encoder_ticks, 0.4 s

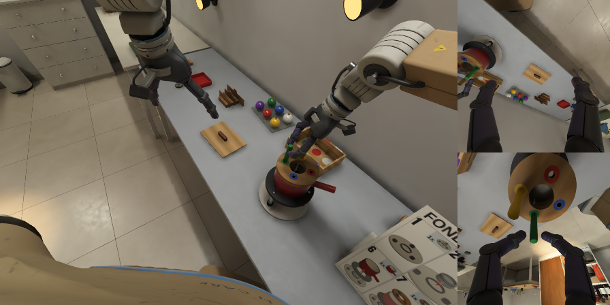R joints 103 -2 -119 53 -52 41 -29, 486 -21 1050, -6 37 -93, -99 -14 1, 25, tips 0 -21 145, 0 21 146. L joints 140 32 -116 117 -71 24 83, 390 243 1192, 25 0 -97, -3 100 0, 126, tips 0 74 146, 0 -74 147. Torso joints 599. Base. Camera 90 27 1464, 60 21 -77, 33 -94 0
3222,2023,699,2655,1454,2509,1713,25,0,-21,145,0,21,146,3646,2416,726,3384,1235,2317,2997,126,0,74,146,0,-74,147,599,0,0,2048

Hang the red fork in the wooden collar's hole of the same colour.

3314,2060,727,2698,1378,2546,1750,26,0,-21,145,0,21,146,3646,2415,726,3384,1235,2317,2998,126,0,75,146,0,-74,147,599,0,0,2048
